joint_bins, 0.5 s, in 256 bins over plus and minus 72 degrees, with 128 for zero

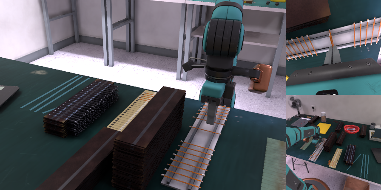R joints -4 -13 129 0 64 -82, 487 32 55, 0 0 -100, -100 6 0, 2. Camera 1165 100 470, -82 -33 -47, -37 93 1

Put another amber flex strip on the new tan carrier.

148 114 134 128 135 108 0
